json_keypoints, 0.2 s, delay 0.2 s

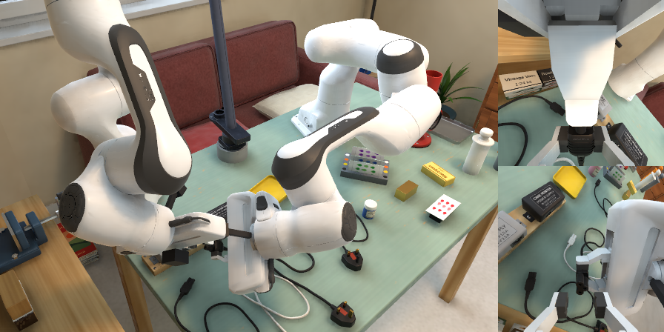R 431 -320 128, -4 70 -71, 63 57 53, 29. L 432 -280 93, -62 -64 -45, -78 42 47, 24. Camera 951 -528 735, -68 42 -60, 52 85 1
{"right": {"points": [436.4, -404.1, 213.4, 415.8, -333.5, 115.5, 446.4, -305.8, 141.2]}, "left": {"points": [506.4, -202.9, 147.7, 414.8, -270.4, 103.6, 449.3, -289.2, 82.8]}}

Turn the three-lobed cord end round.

{"right": {"points": [436.5, -394.7, 204.6, 415.9, -324.0, 106.8, 446.4, -296.2, 132.5]}, "left": {"points": [506.2, -202.9, 147.7, 424.0, -275.5, 98.0, 439.9, -284.1, 88.5]}}
